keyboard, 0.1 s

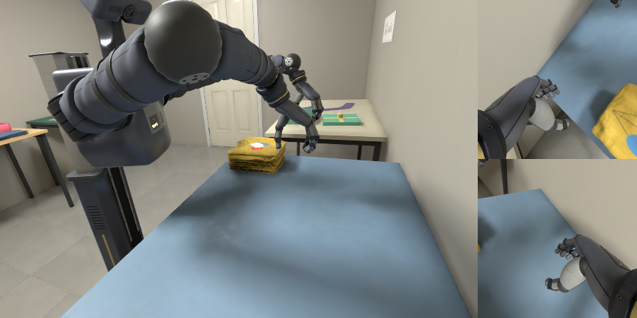R 133 239 645, -13 99 7, 99 13 -1, 60, tips 15 9 124, 21 84 125, 4 84 125, -13 85 121, -28 87 109. L 246 239 966, -14 99 4, -70 -13 70, 60, tips 15 -10 124, 21 -84 125, 4 -84 125, -12 -85 121, -28 -87 110. Base. Camera 432, -3 38 92, 100 8 0

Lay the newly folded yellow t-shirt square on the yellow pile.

esc
